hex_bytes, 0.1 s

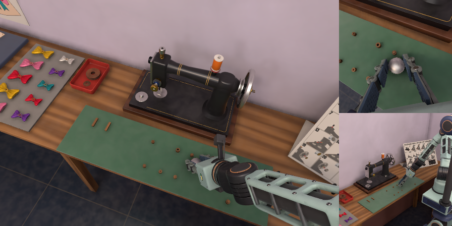R 131 714 280, -20 85 49, 93 1 36, 39. Base. Camera 750, 5 84 54, 100 -6 0

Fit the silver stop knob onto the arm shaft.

8268087BD81080680AFFF800800800
